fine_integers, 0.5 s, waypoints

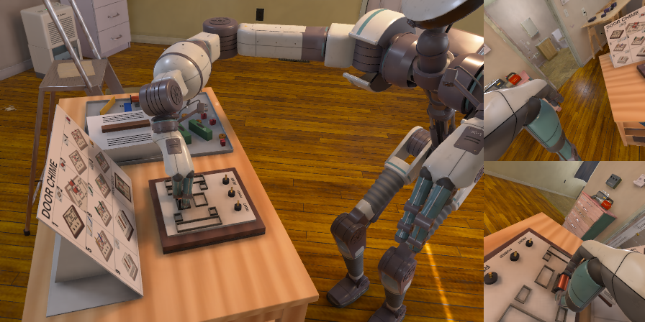R 770 -231 58, 0 -1 -100, 37 93 -1, 21, tips 22 29 153, 23 85 154, 9 56 79. L 617 291 294, 0 0 -100, -100 -9 0, 119, tips 22 14 152, 30 -130 154, 6 -130 154. Base. Camera 1180 470 732, -54 -62 -57, -78 63 5
76973,-23119,5781,-5884,-30849,199,2064,2211,2935,15274,2271,8474,15415,899,5604,7854,61705,29115,29444,-23180,21194,-63,11900,2154,1357,15193,2991,-12964,15358,582,-13018,15446,0,0,0

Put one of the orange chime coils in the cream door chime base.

76974,-23126,5695,-5882,-30846,188,2629,2198,2405,15277,2158,8912,15417,902,5608,7848,61721,29111,29433,-23181,21195,-62,11900,2154,1357,15193,2991,-12964,15358,582,-13018,15446,-1,4,1
